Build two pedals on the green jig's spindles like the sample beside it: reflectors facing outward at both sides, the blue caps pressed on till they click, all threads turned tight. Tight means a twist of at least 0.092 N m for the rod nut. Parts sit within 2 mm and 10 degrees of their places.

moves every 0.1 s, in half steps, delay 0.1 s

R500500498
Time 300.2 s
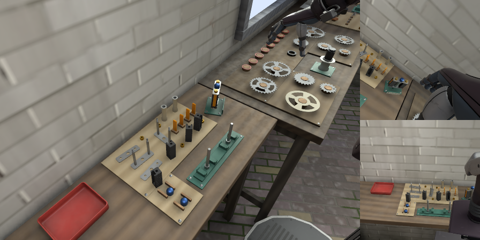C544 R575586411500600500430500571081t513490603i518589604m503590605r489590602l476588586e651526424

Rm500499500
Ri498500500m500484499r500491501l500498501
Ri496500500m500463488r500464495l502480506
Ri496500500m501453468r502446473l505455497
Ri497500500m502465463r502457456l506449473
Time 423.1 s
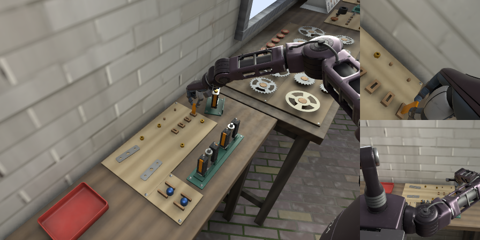C544 R515652427500600500422500562004t512527605i513549606m505537560r492533553l482533548e591582390

Rr500500498
hold
Ri501490497m500500497r500500498l500501498
R501482496
R501454496e510474499
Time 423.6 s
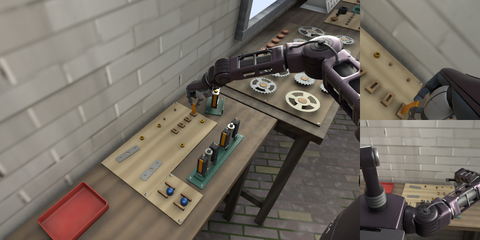C544 R515652427500600500422500562003t513527605i514549606m505537556r492533550l482534545e591582390

R504426493t502510497m500501498r500501499l500501498
R511408487
R523404478
R539406467r499501499
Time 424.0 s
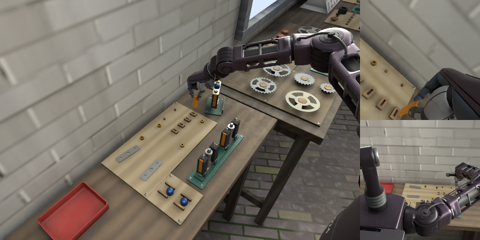C544 R516638426500600500422500562004t513527605i514549606m505538554r492534549l482535543e597574389

R557418450e580470492
R574430435e595478486
R588446424
R595460420
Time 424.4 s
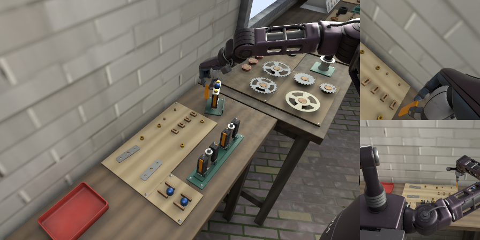C544 R526623418500600501422499562004t513527605i514549606m505538554r491535548l482535543e610570388

R593482420500498498500
R582512427
R560542445
R535562468
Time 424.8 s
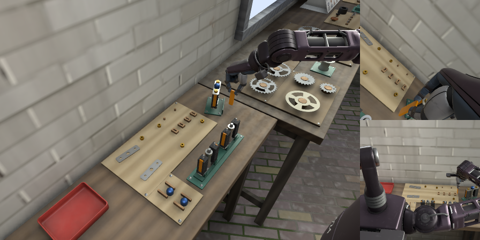C544 R545620401500600501421499562004t513527605i514549606m505538554r491535548l482535543e633578381

R515558486
R503532495
hold
hold
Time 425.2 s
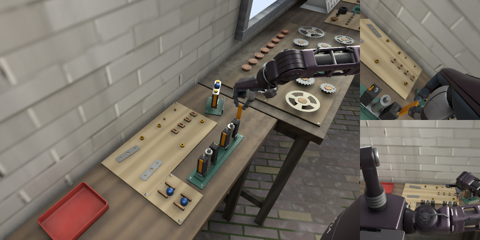C544 R549629398500600501421500562004t513527605i514549606m505538554r491535548l482535543e634581380

hold
hold
R498500499
R496500499
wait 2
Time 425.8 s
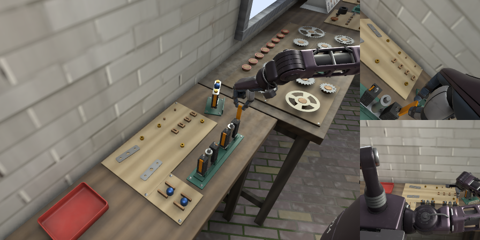C544 R548629399501600500421500561004t513527605i514549606m505538554r491535548l482535543e634581381

hold
R500500498500500502500
R500502498501502504500
R500504498503504505500
R500508498
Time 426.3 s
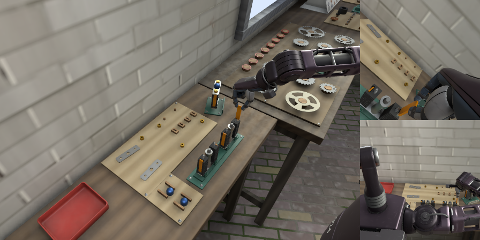C544 R548630399499600501421499562004t513527605i514549606m505538554r491535548l482535543e635581380

R500510498
R500512498
R500512498
R500508498
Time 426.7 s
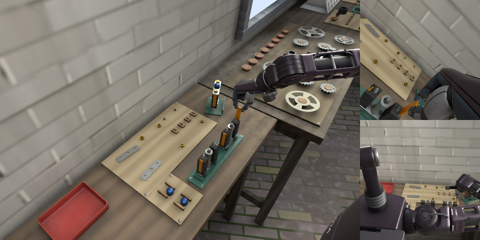C544 R548632399498600502422497563004t513527605i514549606m505538554r491535548l482535543e635582380

hold
hold
R500524498
R500546498502500500500
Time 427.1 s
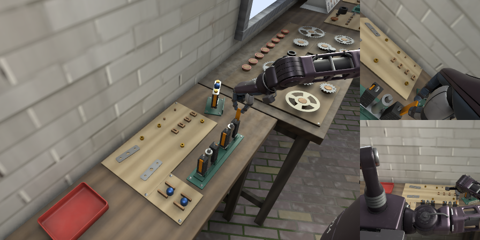C544 R548633399498600502422497563004t513527605i514549606m505538554r491535548l482535543e635582380

R500552498
R498538499t501507498i501492497r500501499
R499520496t500502499i500497499r500501500
R499508496t500499500i500501500r500499500
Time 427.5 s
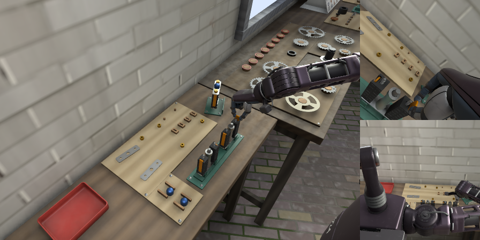C544 R548641399498600503422497563004t513527605i514549606m505538554r491535548l482535543e634583381

Rt500497500i500503500r500499500
Rt500496500i500505500
Rt500496500
Rt500499500i499504500m500499502r500500502l500500501
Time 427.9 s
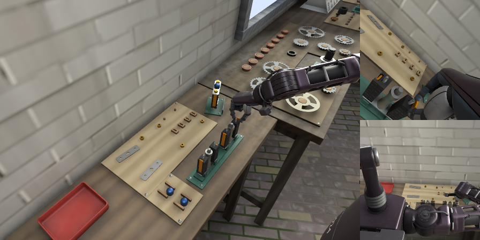C544 R548642398498600503422497563008t513524605i514552606m505538553r491535548l482535543e633583381

Rt500501500m500499504r500499505l501498503
Rt500502500i500501499m500499506l500498504
Ri500499499m500500504r500500502l500499502
Rm500501503r500500502l500500501
